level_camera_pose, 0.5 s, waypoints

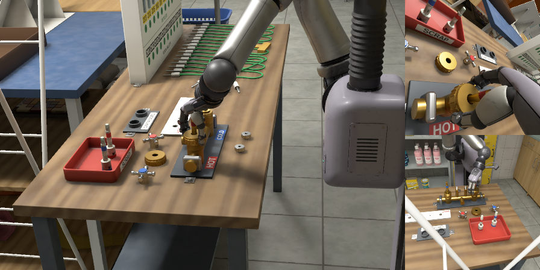R -56 617 1244, 0 100 0, -59 0 81, 47, tips 14 9 105, 21 68 105, 6 68 105, -9 36 47. Base. Camera 1495, -3 44 90, 100 6 0
R486654561500600500441500581047t500500500i500500500m500500500r500500500 B500500500

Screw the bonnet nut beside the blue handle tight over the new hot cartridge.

R486652561500600499402501518059t499493500i500507500m500508500r500499503
